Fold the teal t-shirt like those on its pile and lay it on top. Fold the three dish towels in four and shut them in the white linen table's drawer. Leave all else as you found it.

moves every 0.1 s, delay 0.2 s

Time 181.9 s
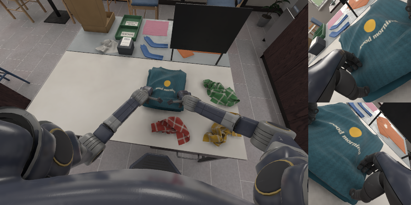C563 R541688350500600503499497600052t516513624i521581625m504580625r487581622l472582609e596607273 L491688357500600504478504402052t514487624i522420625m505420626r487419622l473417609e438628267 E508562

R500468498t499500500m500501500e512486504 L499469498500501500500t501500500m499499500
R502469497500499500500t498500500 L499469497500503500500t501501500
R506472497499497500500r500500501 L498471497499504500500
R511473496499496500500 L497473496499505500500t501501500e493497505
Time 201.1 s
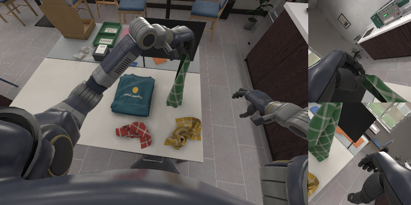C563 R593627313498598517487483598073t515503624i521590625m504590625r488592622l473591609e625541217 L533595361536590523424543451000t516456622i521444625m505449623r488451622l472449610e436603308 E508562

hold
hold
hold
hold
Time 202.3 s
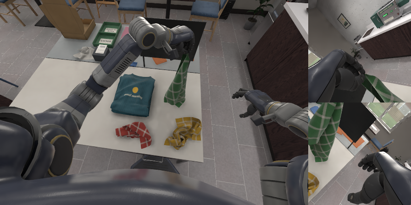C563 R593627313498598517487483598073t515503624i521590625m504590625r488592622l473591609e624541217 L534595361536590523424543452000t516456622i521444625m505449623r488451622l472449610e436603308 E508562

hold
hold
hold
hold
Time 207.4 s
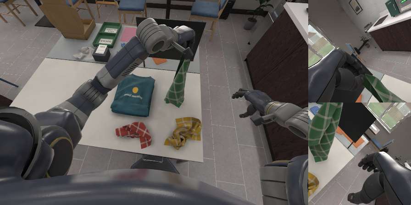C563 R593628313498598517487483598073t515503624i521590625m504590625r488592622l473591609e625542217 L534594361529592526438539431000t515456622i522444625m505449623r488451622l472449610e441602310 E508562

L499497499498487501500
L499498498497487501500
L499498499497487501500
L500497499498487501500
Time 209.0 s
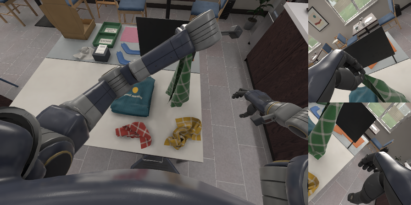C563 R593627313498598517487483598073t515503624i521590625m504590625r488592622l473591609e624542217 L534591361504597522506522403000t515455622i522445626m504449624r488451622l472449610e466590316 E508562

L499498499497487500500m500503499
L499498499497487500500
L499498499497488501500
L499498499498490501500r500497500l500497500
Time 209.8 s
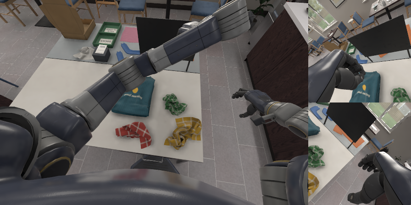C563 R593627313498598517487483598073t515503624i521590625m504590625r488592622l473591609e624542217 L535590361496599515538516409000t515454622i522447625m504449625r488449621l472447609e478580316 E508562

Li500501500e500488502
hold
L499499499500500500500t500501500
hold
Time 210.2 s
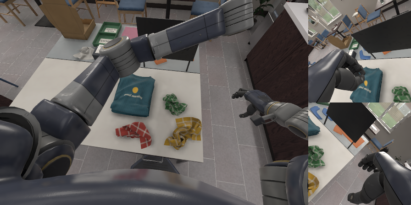C563 R593627313498598517487483598073t515503624i521590625m504590625r488592622l473591609e624542217 L534590361494599513546514412000t515457623i521447625m504448625r488449622l472447610e475567321 E508562

Rt500501500r500499500 L498500499
R497502500 L491501499501503500500t501495500i499504499m500501500
R496507502t500502500i500499500m500499500l499500500 L482504498502506500500t502491498i499506498m500502499
R494512505t500504500i500497500r500498500 L472507497503510500500t501494498i499504498m500501499r500499500l500499500
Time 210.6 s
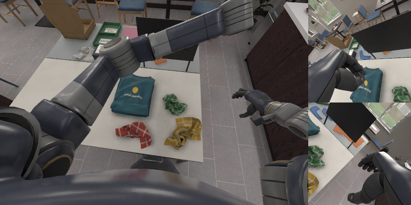C563 R593628313498598517487483598072t515503624i521590625m504590625r488591622l473591609e624542217 L533590361494599513545514412000t514458623i522447625m504448625r488449622l472447610e475567321 E508562

R491515507499500500500t500501500i500498500m500498500r500499500 L463509497504514501500t501501500i500500499m500499500r500497500l500497500
R490517508t500504500i500497500r500498500l500501500 L460511497504515501500t501508501i500495500m500494501r500493500l501495500e445516504
R489518508t500501500m500498500l500501500 L460511496504516500500t501507502i500497501m500495501r500495500l500495500
R488518508499500500500t500504500i500497500r500497500 L462511495504516500500t500509501i500494500m500494500r500494500l500494500
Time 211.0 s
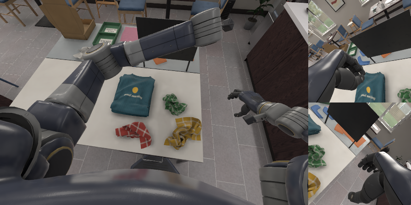C563 R591634316498599516487484598068t515505624i521588625m504589625r488590622l472589609e626551218 L521593361496598519529519406000t514457623i521446625m504447625r488447621l472445609e459574324 E508562

R488518509t500501500m500498500r500499500 L464512495504516501500t500504501i500497500m500497500r500497500l500496500
R487518509t500504500i500497500r500498500l500498500 L466512495504516501500t500505500i500496500m500496500r500495500l500495500e446515482
R487518510t500501500i500499500m500498500l500499500 L468512496504515500500t500502500r500498500l500497500e446513477
R486518510499500500500t500504500i500497500r500497500l500498500 L469513495504515500500t500504500i500496500m500496500r500496500l500496500e448513472
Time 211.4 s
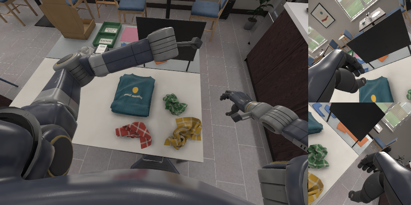C563 R586642320498599515487485598063t515508624i521585625m504587625r488588622l473589609e627565222 L505599359501597526505525403009t515465624i521441625m504441625r488441621l472439609e435581320 E508562

R485518510t500501500i500499500m500498500r500499500l499502499 L470514495504516500500t500502500i500498500m500498500r500498500l500498500e450514466
R485518511t500504500i500497500r500497500l499501499 L473514495504515500500t500504500i500497500m500497500r500496500l500497500e454512463
R484518512t499500500i500500501m500498500r500499500l499504499 L475513495504514499500t500502500r500498500
R484518512499500499500i500500501m500498500r500498500l500499499 L477514495501507494500t500504500i500496500m500496500r500497500l500497500
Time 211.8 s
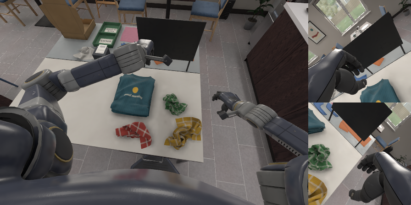C563 R580650325498599514487486598058t515511624i521583625m504585625r488585622l473583611e625577228 L493605358507595531482532407016t515469624i521437625m504437625r488437621l472435610e412587308 E508562

R484518512498500499500t500499500i500501500m500498500l499503499 L478514495497499489500t500502500i500498500m500498500
R482518513498500500500i500500499 L479514496495495486500t500504500i500496500m500496500r500496500l500496500
R481518514498499500500i500499499m500499500r500499500l499507498 L479515496495494485500t500502500i500498500m500498500r500498500l500498500
R480518514498499499500l499503498 L479516495495494485500t500504500i500496500m500496500r500496500l500496500e490516459
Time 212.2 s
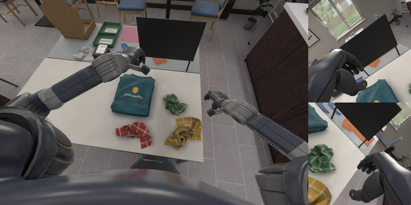C563 R573659331498599512487488598056t515511624i521582626m504583625r488583622l473581611e621589235 L484611356520593530480534408023t515472624i521434626m504434625r488433621l472432610e398594290 E508562

R478518514l499506498 L480516495495494486500t500502500i500498500m500498500r500498500l500498500
R477518515499500500500m500499500l500500499 L480516495495494486500t500504500i500496500m500496500r500496500l500496500
R476518516498499500500t500501500r500499500l499506498 L481517495495494485500t500502500i500498500m500498500r500498500l500498500
R475518516498499500500l499500499e483513529 L482518495495494485500t500504500i500496500m500496500r500496500l500496500
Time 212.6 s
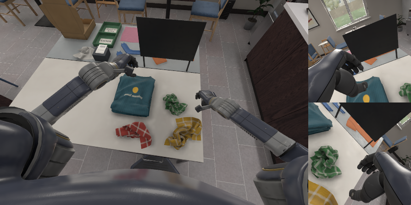C563 R564667337499600509486491599056t515511624i521582625m504582625r488583622l473583611e616598245 L476618354538589526496530405030t515476624i521430626m504430625r488430622l472428610e394602272 E508562

R474518516498500500500l499507498e481513528 L483518495495494486500i500498500m500499500r500499500l500498500
R473518517l499500499e478513527 L485518494495494486500t501504500i500496500m500496500r500496500l500496500
R472518518499500499500l499507498e476512527 L486518494494494486500i500498500m500498500r500498500l500498500
R472518518498499499500i500499500m500499500l499500499 L487519494495495486500t500504500i500496500m500496500r500496500l500496500
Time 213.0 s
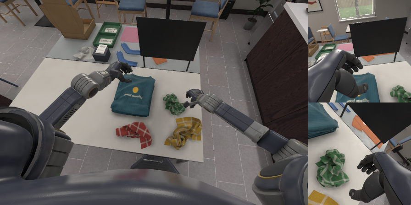C563 R553676345499600505485495599055t515512624i521582625m504582625r488582622l473583611e608604257 L469625352555580524511522403038t514479624i521427626m504427625r488426622l472424610e394606255 E508562

R470518518t500501500r500499500l499507498 L488520494495495486500t500502500i500498500m500498500r500498500l500498500
R469517519499500500500t500504500i500498501m500499500l499501498 L490520493495494486500t500504500i500496500m500496500r500496500l500496500
R469517519499500500500t500501500i500499500 L491520493495494486500t500502500i500499500m500498500r500498500l500498500
R474514516499499500500l499500499 L494516494496495488500t500504500i500497500m500497500r500497500l500497500
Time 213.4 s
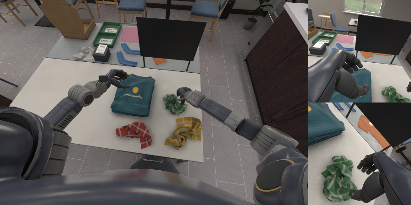C563 R540684353500600502484498599053t515513624i521581625m504581625r488582622l473583611e597609269 L464634350570568523523510403045t515483624i521423626m504423625r488423622l472420610e394605245 E508562

R480511512l500500499 L496512495497497491500
R490505507500500500500 L499506496498498495500t500502500
R497501501 L500502498
R501499499
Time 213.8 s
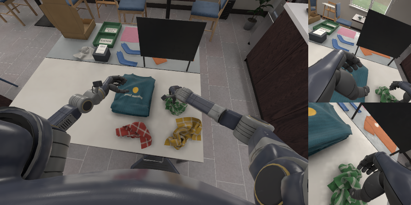C563 R530691360500600500483500599052t515514624i521580625m504581625r488581622l472583609e585610279 L462640348578557525530501405052t515487624i521420626m504420625r488419622l472417610e392602242 E508562

Re501497503
hold
L501499499
hold
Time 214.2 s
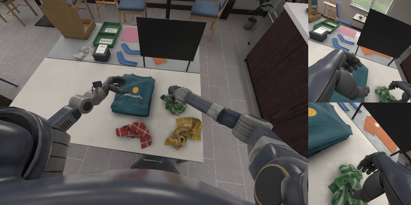C563 R529691360500600500484500599052t515514624i521580625m504581625r488581622l473583609e584609281 L461640348578557525531500405052t515487624i521420626m504420625r488419622l472417610e392602242 E508562

hold
R502499499
R503499498 L502499498
hold
hold
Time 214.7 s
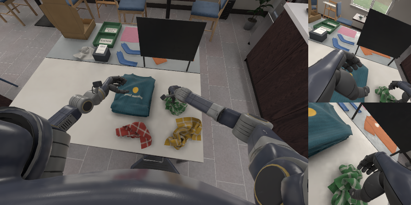C563 R529691360500600500484500599052t515514624i521580625m504581625r488581622l473583609e584609281 L462640348578557525530500405052t515487624i521420626m504420625r488419622l472417610e392602241 E508562

L501499499
hold
R500501499i500499500m500499500r500499500
R500504499500501500500
R500507498500502500500t500502500r500497500l500498500
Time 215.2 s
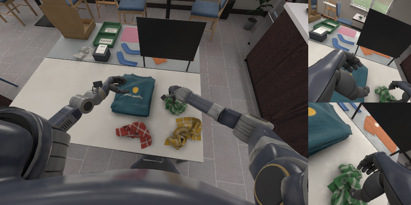C563 R530690360500600500484500599052t515514624i521580625m504581625r488581622l473583609e585609281 L462640348578557525530500405052t515487624i521420626m504420625r488419622l472417610e393603241 E508562

R500510498500503500500t500508499i500497500m500498499
R500512498500503500500t500501500i500499500m500499500l500498500
R500514498t500507499i500496500m500497500
R501514499501501500500t500498500i500499500m500499500
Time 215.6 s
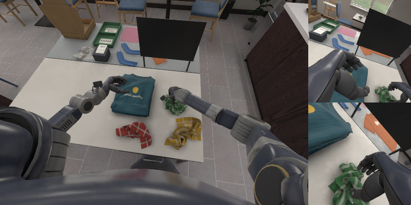C563 R530694360500600499487501599048t515516624i521579625m504579625r488579622l473581609e582610280 L462640348578557525530500405052t515487624i521420626m504420625r488419622l472417610e393603241 E508562

R500513499m500499500
R500512499500501500500
R500510499
R501506499
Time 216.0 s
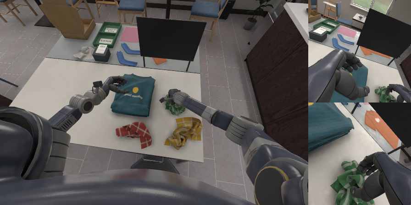C563 R530700360500600500488500599044t515518624i521576625m504577625r488578622l473580609e579612280 L462640348578557525530500405052t515487624i521420626m504420625r488419622l472417610e393603241 E508562

R501502499
hold
hold
Rt500502500i500498500m500498500r499497500l500497500
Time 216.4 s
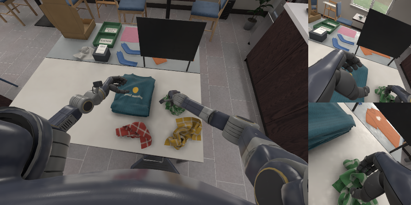C563 R530703360500600500489500599046t515516624i521577625m504577625r488578622l473580609e576613281 L462640348578557525530500405052t515487624i521420626m504420625r488419622l472417610e393603241 E508562

Rt500504500m500499500r499494500l500494500
Rt500501500i500499500m500499500r500498500l500498500
Rt500505500i500498500m500499500r500495499l500495500
Rt500500501i500499500r500498499l500498500
Rt500501500r500496500l500497500
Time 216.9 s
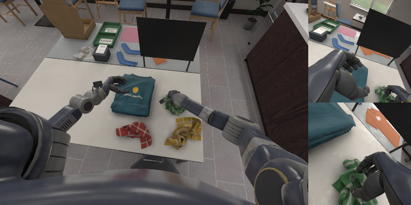C563 R530703360500600500489500599042t515519624i521575625m504576625r487574622l472576609e576613281 L462640348578557525530500405052t515487624i521420626m504420625r488419622l472417610e393603241 E508562

Rt500508499i500495500m500497500r500497500l500497500
Rt500501500i500500501m500499500r500499500l500499500
Rt500508499i500497500m500498500r500499500l500498500
Rt500498500i501500500m500498500r500502500l500502500
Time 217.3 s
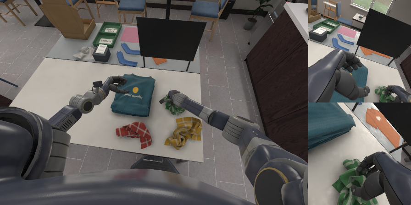C563 R530703360500600500489500599034t515524624i521572625m504574625r487570622l472572609e576613281 L462640348578557525530500405052t515487624i521420626m504420625r488419622l472417610e393603241 E508562

Rt500501500i500496500r500499500l500499500
Ri500499500m500501500r500497500l500497500
Rt500507499i500496499m500499500
Rt500499500i500499500r500499500l500499500
Rt500506499i500495499m500497500r500497500l500498500
Rt500497501i500501500m500499500r500502500l500502500
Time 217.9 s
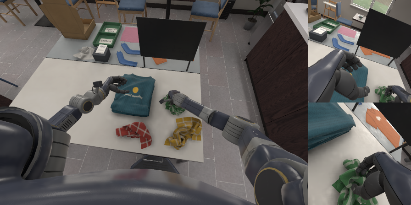C563 R530703360500600500489500599030t515526624i521569625m504573625r487568621l472570609e576613281 L462640348578557525530500405052t515487624i521420626m504420625r488419622l472417610e393603241 E508562

Rt500501500i500499500r500497500l500497500
Rt500507499i500497500m500498500
Rt500501500i500498500m500495500r500499500l500499500
Rt500506499i500498500m500498500r500498500l500498500
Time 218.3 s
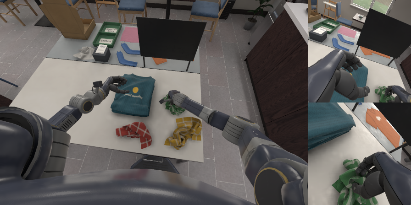C563 R530703360500600500489500599026t515528624i521567625m504571625r487567622l472568609e576613281 L462640348578557525530500405052t515487624i521420626m504420625r488419622l472417610e393603241 E508562

Rt501512497i500494499m500496499r500497500l500497500
Rt502519494i499491497m500496498
Ri499491497m500495498r500497500
Ri500494498m500496499r500497500l501498500
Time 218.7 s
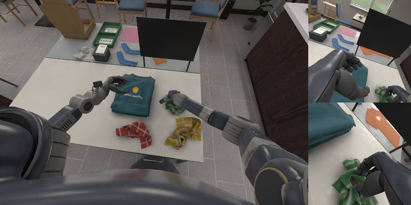C563 R530703360500600500489500599011t516538622i521561624m504566625r487563622l472565609e576613281 L462640348578557525530500405052t515487624i521420626m504420625r488419622l472417610e393603241 E508562

Rt501506498
Rt501507498m500498500l500498500
Ri499494498m500498500r500499500l500498500
Rt500507497i499493498m500498500r500498500l500498500
Rt500508497m500498500l500498500
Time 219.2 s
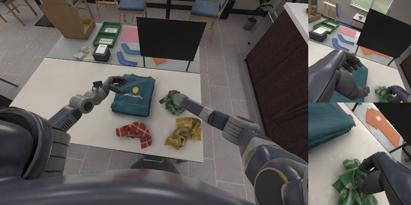C563 R530703360500600500489500599000t517545620i521559624m504561623r487560622l472562609e576613281 L462640348578557525530500405052t515487624i521420626m504420625r488419622l472417610e393603241 E508562

Ri500492498
Rr500499500l500499500
Rt501508497i500491498m500498500r500498500l500498500
Rt501509497
Ri499491497m500498500
R501495498t502510496i499490497m500498500r500498500l500498500
R501489498
R502483499m500497499e511495500
